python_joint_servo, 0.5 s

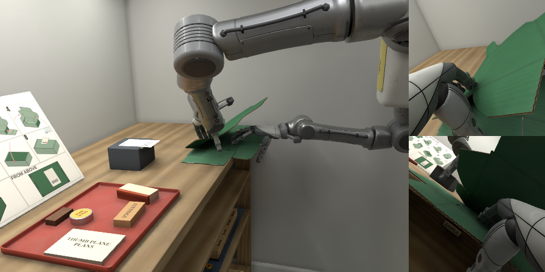R joints -9 19 -18 113 16 -23 0, 562 -216 825, 58 22 -79, 73 28 62, 104, tips 9 -11 133, 24 114 134, 6 114 135, -11 113 131. L joints 78 33 -107 89 23 -10 95, 637 -89 894, -15 -35 -93, -74 66 -13, 104, tips 9 10 133, 24 -109 135, 7 -113 135, -11 -113 131. Torso joints 779. Base. Camera 126 950 1226, 45 -85 -26, -89 -46 -4
right.servo_j([-0.161, 0.336, -0.311, 1.976, 0.278, -0.403, -0.008])
right.gripper.move(0.104)
right.move_thumb(0.009, -0.011, 0.133)
right.move_index(0.024, 0.114, 0.134)
right.move_middle(0.006, 0.114, 0.135)
right.move_ring(-0.011, 0.113, 0.131)
left.servo_j([1.360, 0.572, -1.874, 1.551, 0.400, -0.168, 1.656])
left.gripper.move(0.104)
left.move_thumb(0.009, 0.010, 0.133)
left.move_index(0.024, -0.109, 0.135)
left.move_middle(0.007, -0.113, 0.135)
left.move_ring(-0.011, -0.113, 0.131)
torso.move(0.779)
base.move(0.000, 0.000, 0.000)

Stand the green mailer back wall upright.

right.servo_j([-0.153, 0.339, -0.313, 1.969, 0.280, -0.434, -0.001])
right.gripper.move(0.092)
right.move_thumb(0.008, -0.010, 0.133)
right.move_index(0.024, 0.106, 0.136)
right.move_middle(0.007, 0.100, 0.137)
left.servo_j([1.403, 0.537, -1.936, 1.526, 0.458, -0.132, 1.663])
left.gripper.move(0.089)
left.move_index(0.024, -0.096, 0.139)
torso.move(0.778)
